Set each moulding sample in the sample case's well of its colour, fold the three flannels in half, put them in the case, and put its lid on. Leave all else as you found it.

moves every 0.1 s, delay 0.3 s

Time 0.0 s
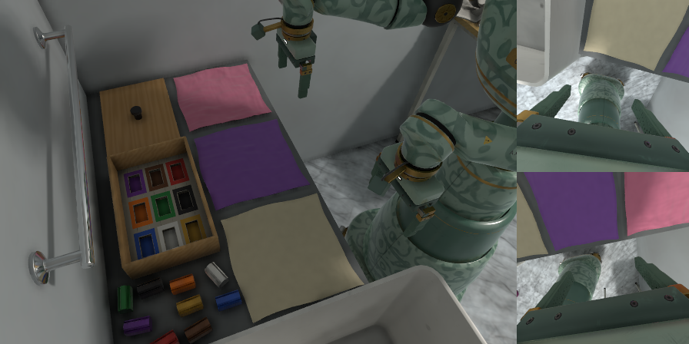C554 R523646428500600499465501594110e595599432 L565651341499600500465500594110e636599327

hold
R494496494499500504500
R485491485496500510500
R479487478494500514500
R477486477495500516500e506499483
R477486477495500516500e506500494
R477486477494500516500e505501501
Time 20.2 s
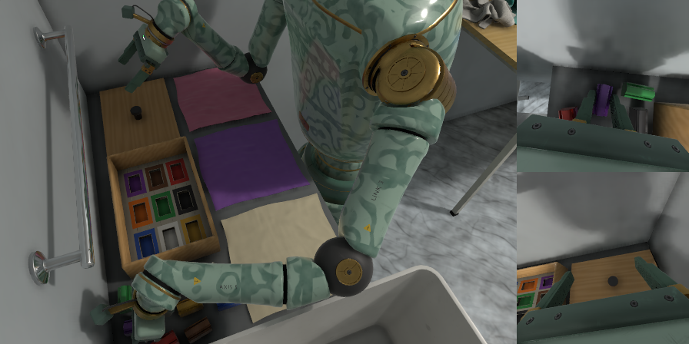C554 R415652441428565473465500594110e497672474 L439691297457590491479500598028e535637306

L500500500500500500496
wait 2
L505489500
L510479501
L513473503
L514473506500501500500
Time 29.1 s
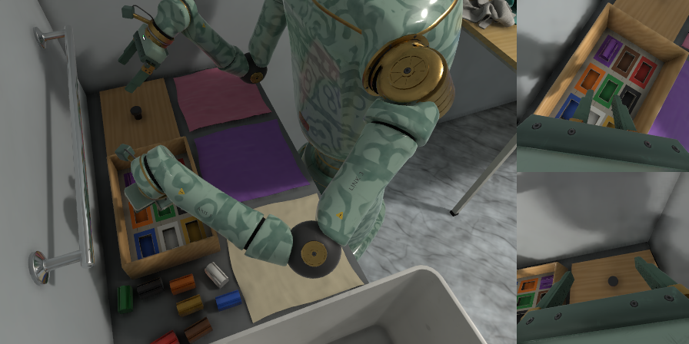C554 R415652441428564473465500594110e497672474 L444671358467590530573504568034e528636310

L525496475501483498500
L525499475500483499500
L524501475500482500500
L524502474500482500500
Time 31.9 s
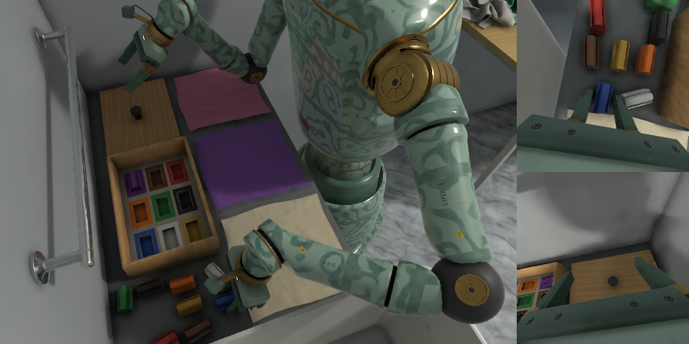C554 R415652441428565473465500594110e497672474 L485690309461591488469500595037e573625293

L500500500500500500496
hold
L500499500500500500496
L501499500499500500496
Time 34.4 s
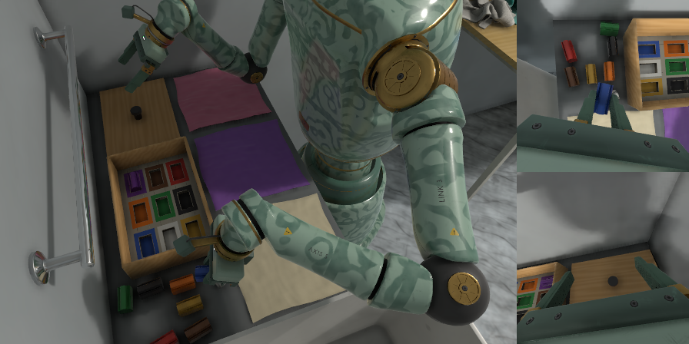C554 R415652441428565473465500594110e497672474 L475669317460591499498500600025e566622292

L486499516500514500500
L486500517499514500500
L486500517499515501500
L487499518499515501500
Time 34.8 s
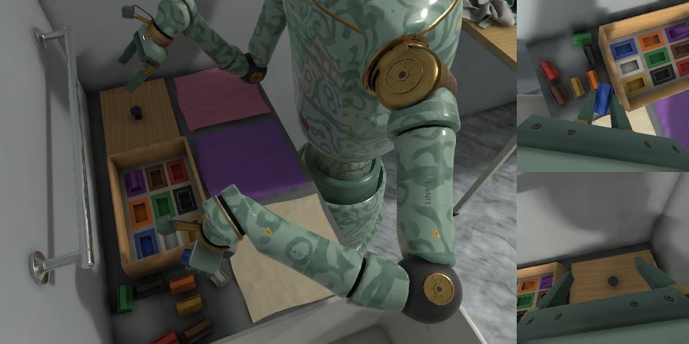C554 R415652441428565473465500594110e497672474 L469667324460591509523500597025e559625293

L486499519499514501500
L486499519500514501500
L486499518499515501500
L487499516499514501500
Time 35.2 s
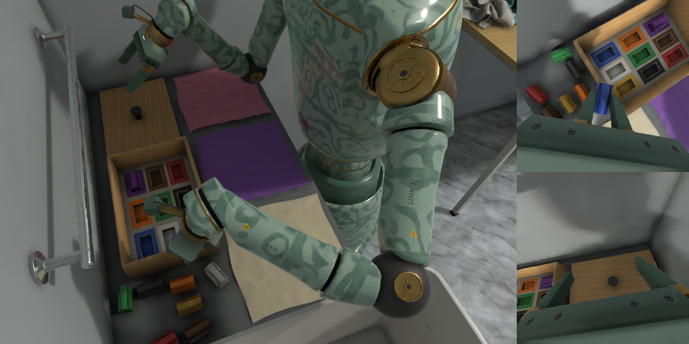C554 R415652441428565473465500594110e497672474 L462667331462591517544502590025e551628296

L487500515499514501500
L487499514499515501500
L488499513499514501500
L489500510499514501500
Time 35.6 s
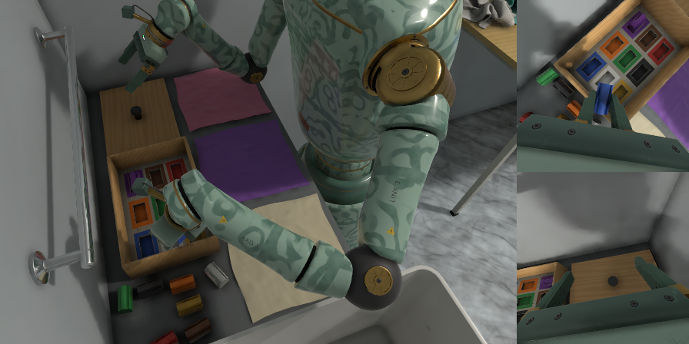C554 R415652441428565473465500594110e497672474 L456667339466591523562503578025e542631299

L490502508499515501500
L490508506499516502500
L490514505499517502500
L490519504499516502500
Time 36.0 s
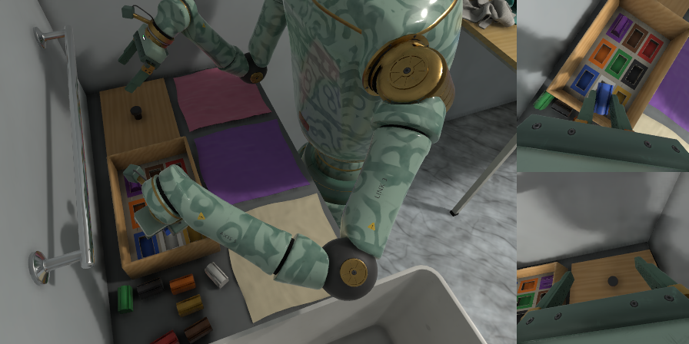C554 R415652441428565473465500594110e497672474 L451667344471591529578505562025e535632303

L490520502499514502500
L490519500500510501500
L490516497500506501500
L490513495500503501500
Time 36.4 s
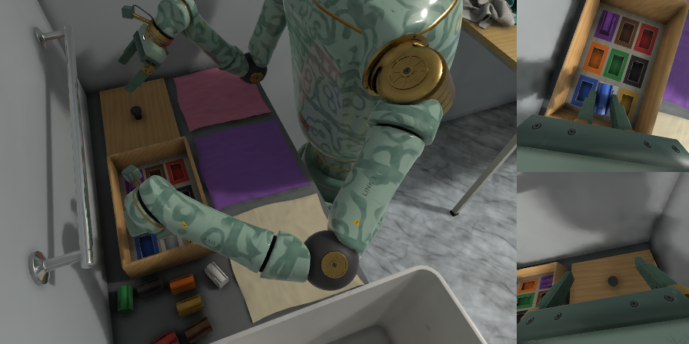C554 R415652441428565473465500594110e497672474 L446674346477591534591508541025e529635308

L490511493
L489510491500501500500
L490509490
L494505494
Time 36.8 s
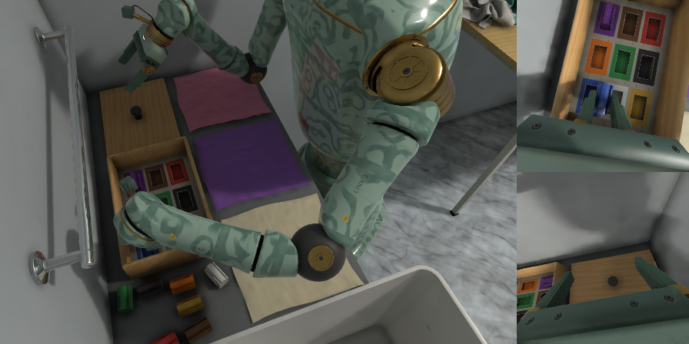C554 R415652441428565473465500594110e497672474 L442681344479591536594508533025e525637312

hold
hold
hold
hold
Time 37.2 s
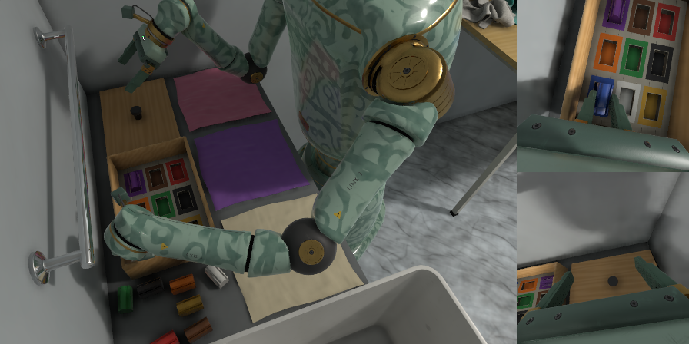C554 R415652441428565473465500594110e497672474 L438685341479591537594508532025e522637315

L499501499500500498500
L498502499
L497503499501500498500
L497503499501500498500
L498503500
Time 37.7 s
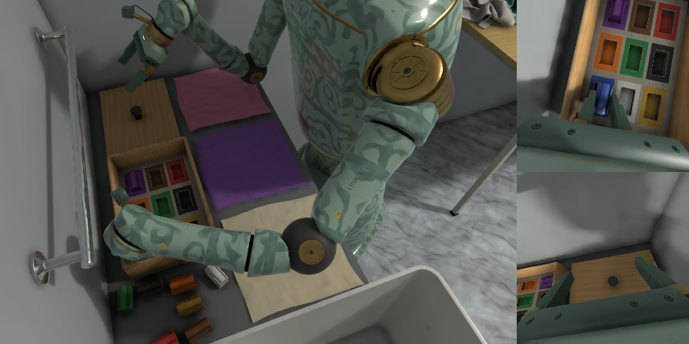C554 R415652441428565473465500594110e497672474 L438685341480591536594507532025e521637315

L500503500
L501503500
L501503500500499499500
L500503500
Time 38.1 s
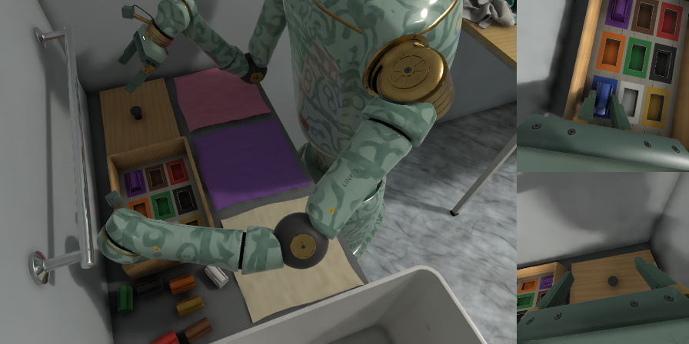C554 R415652441428565473465500594110e497672474 L437686340483591537595505532025e519637317

L500503500
hold
hold
hold
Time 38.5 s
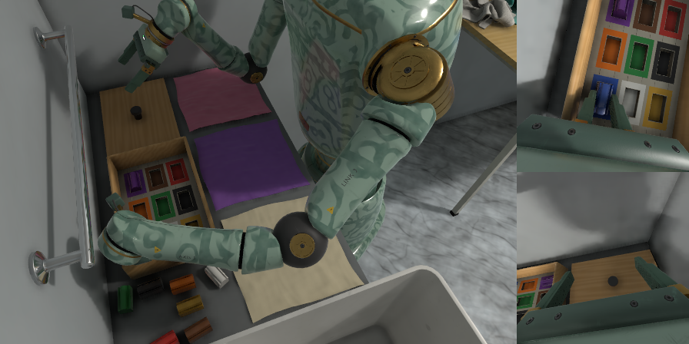C554 R415652441428565473465500594110e497672474 L437688340483591537594504533025e518637318

L500499500501501500510
L500499500501501500509
L500499501500500500500
L501500501
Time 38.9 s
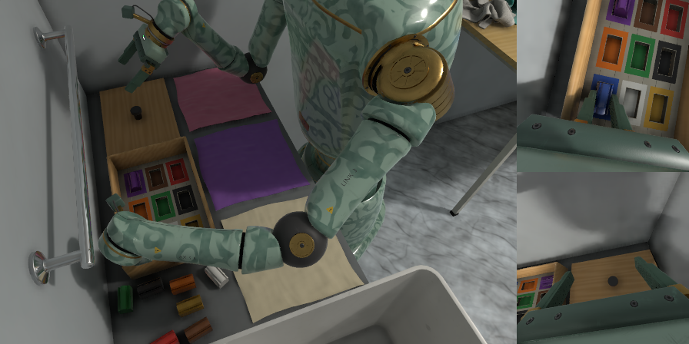C554 R415652441428565473465500594110e497672474 L437689340484591537594504533026e518637318

L500498500499500502500
L500494499498500505500
L500490500497499507500
L501488500498499506500
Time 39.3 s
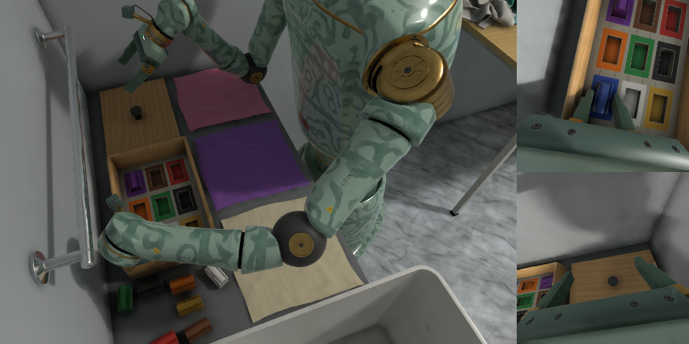C554 R415652441428565473465500594110e497672474 L437688340484591538594503533034e518637318

L504486501499498503500
L509485502499495500500
L517482504499491497500
L524478506499486495500e516496485
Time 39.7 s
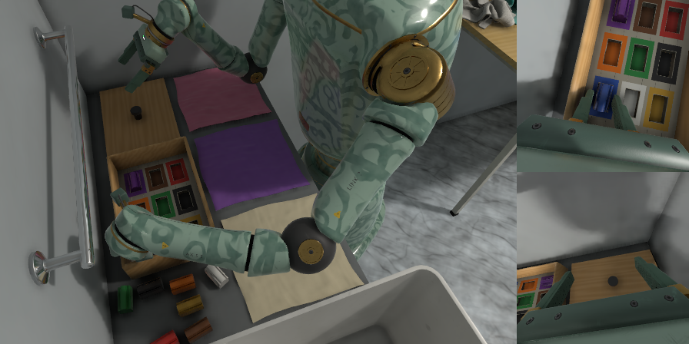C554 R415652441428565473465500594110e497672474 L437685340476591535594512533034e522638315

L522482506499487496500e514496488
L512491503500494498500
hold
L500500500
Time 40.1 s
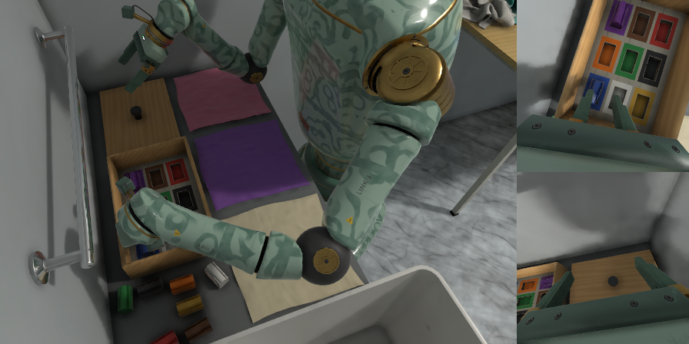C554 R415652441428565473465500594110e497672474 L443677342474592530588510546034e528636310

hold
hold
L502495498500493498500
L504491496500486496500
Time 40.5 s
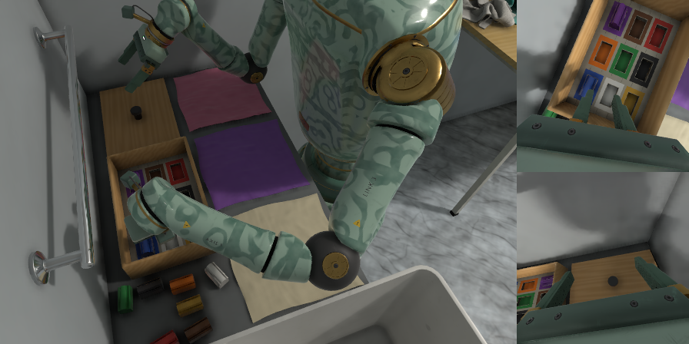C554 R415652441428565473465500594110e497672474 L446675343474592528586509550034e530636308

L504490495500483496500
L504492494500483496500
L504493493500483496500
L504494493501483496500
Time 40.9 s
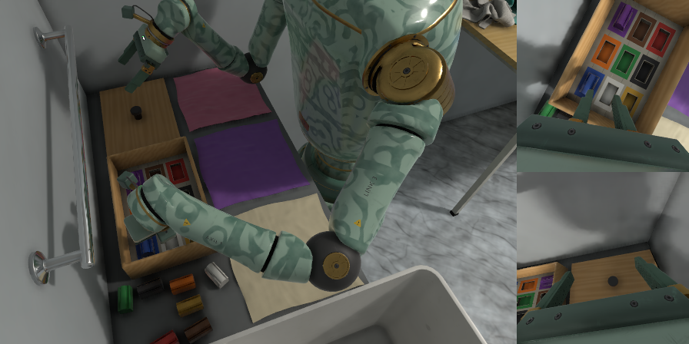C554 R415652441428565473465500594110e497672474 L447673342474593526581506559034e530634307

L503495493501483497500
L503496493500484497500
L503498492500484498500
L503500491500483498500
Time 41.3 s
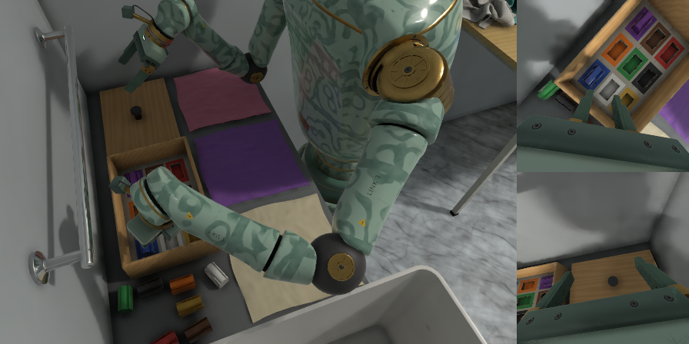C554 R415652441428565473465500594110e497672474 L448670339473594519563502578034e531631305

L503501490500483498500
L502500489499483498500
L501500489499483499500
L500501488500483499500
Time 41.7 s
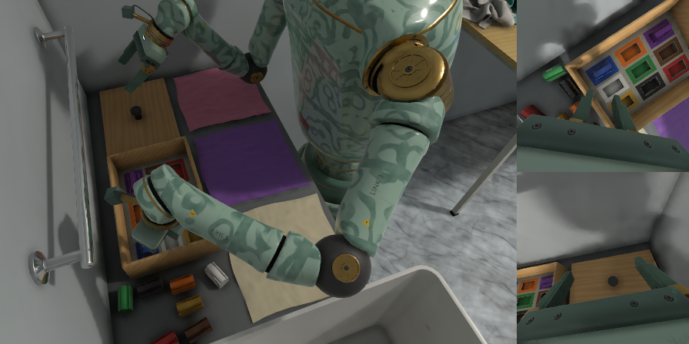C554 R415652441428565473465500594110e497672474 L450670335472595512538499592034e532629303

L500503487500483499500
L500503487500483499500
L500503487499483499500
L499504487499483499500
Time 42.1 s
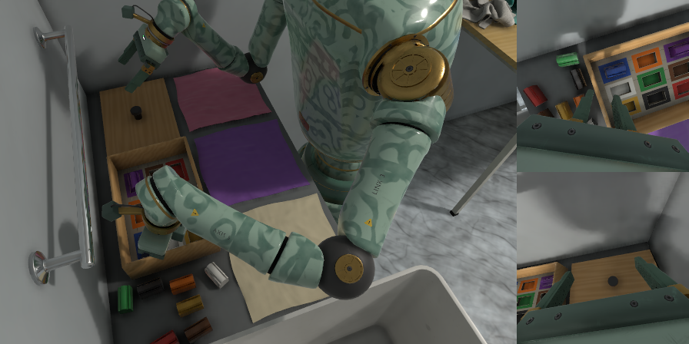C554 R415652441428565473465500594110e497672474 L450670329472596505513499599034e533628302

L498505487499483499500
L496508486499483499504
L491519484500483499500
L488527484500484500500
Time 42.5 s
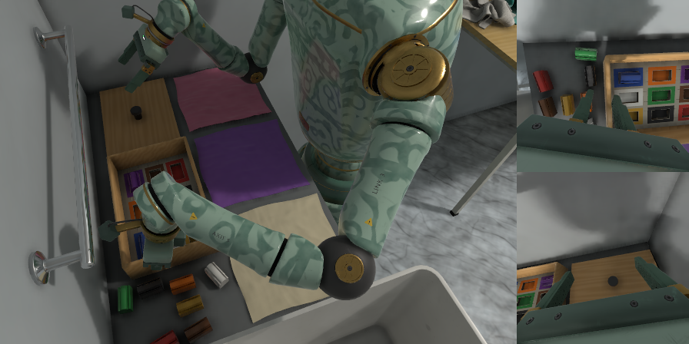C554 R415652441428565473465500594110e497672474 L450672324473596498490499600034e532627302

L492522489499490500500
hold
hold
hold
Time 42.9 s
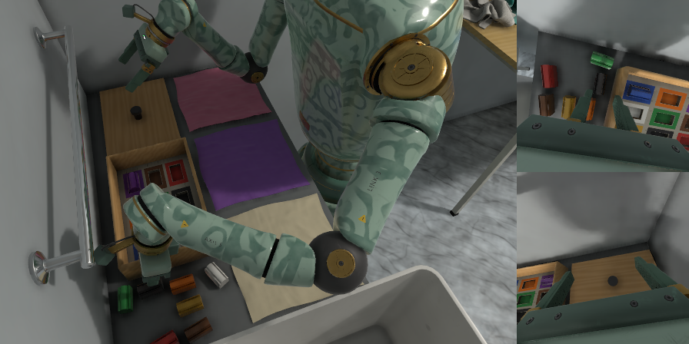C554 R415651442428564473465500594110e497671474 L445675318474596492465498594038e529628304

L501522496
hold
L501520496
L501510497
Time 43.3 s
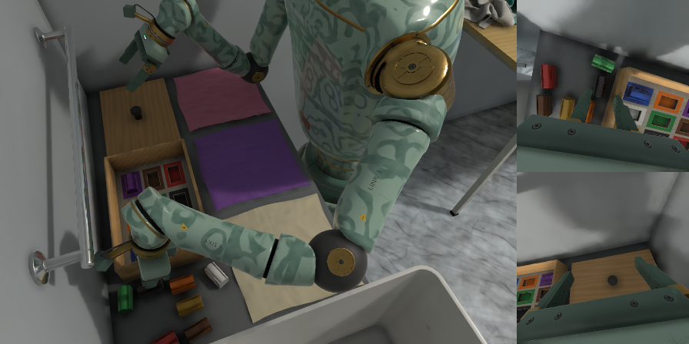C554 R416651442428564473465500594110e498672474 L445676318473596493463496593038e530629304

L501499498
L502495498
L502492497
hold
hold
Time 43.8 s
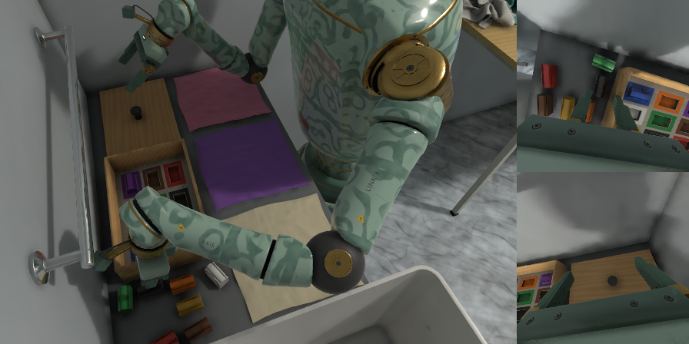C554 R415652442428565473465500594110e497672474 L445675318475597493463498593038e529628304

L500500501500500500500
L501499501
hold
hold
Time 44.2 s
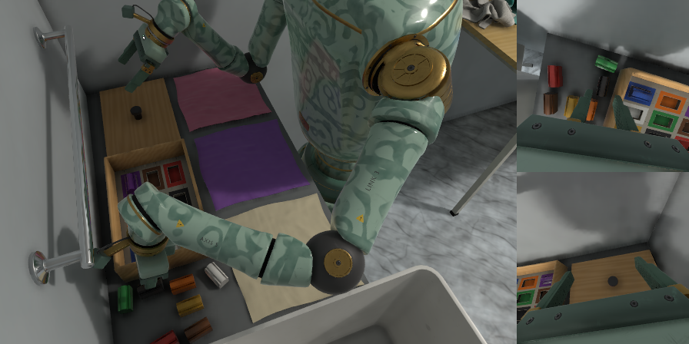C554 R415651441428564473465500594110e497672474 L446674317476597490463500593038e529627304

L502500498504500501500
L503501496508500502497
L504501495509500502500
L503502496508500502500
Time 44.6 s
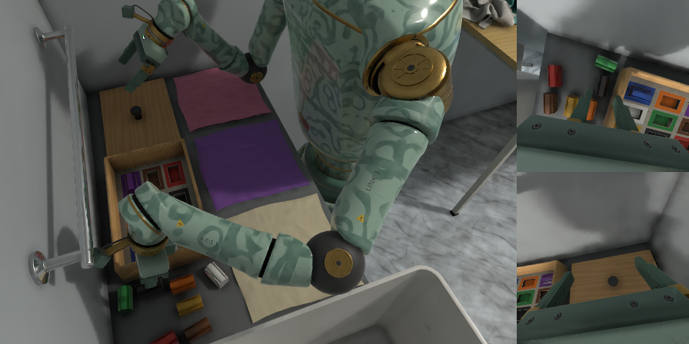C554 R415652441428564473465500594110e497672474 L446673317476597490463500593038e529627304

L501508498505500502500
L497514500
L495517501500500500500
L495518501
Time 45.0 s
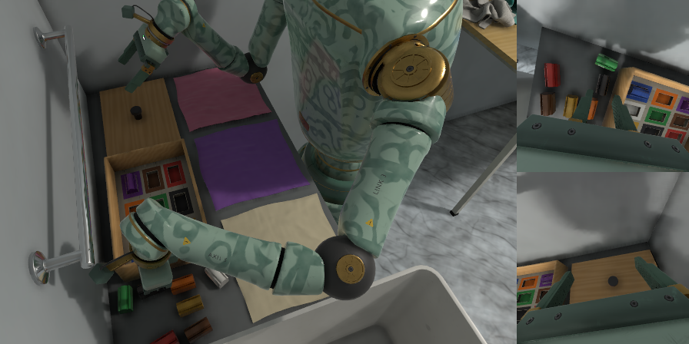C554 R415652441428565473465500594110e497672474 L447674315473596502463488592035e533628302

L496517501
L496515501
L498510501
hold
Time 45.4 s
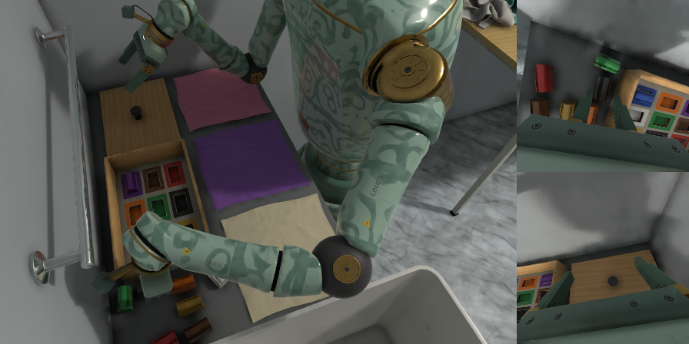C554 R415652441428565473465500594110e497672474 L445681315473596504463486592035e532631304

hold
hold
hold
L499503500
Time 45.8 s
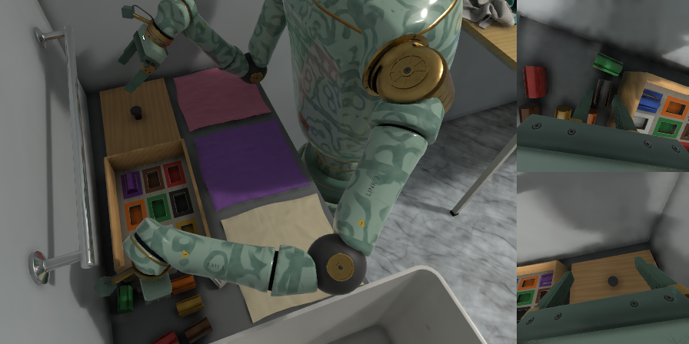C554 R415652441428565473465500594110e497672474 L444685316472596503463486592035e531633305

L498507500
L498508500
L498508500
L499506500
L499505501
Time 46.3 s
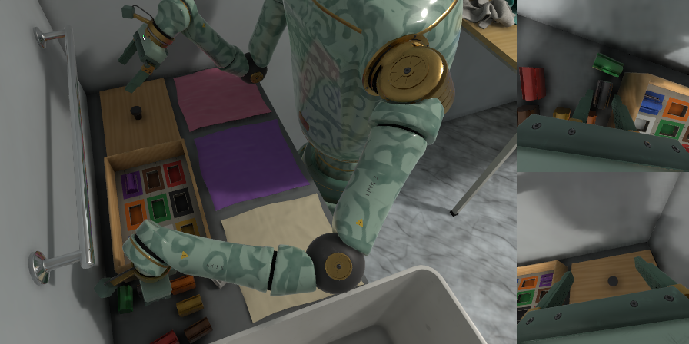C554 R415652441428565473465500594110e497672474 L443688316473596503463486592035e531634306

L499504500
L499504500
hold
hold
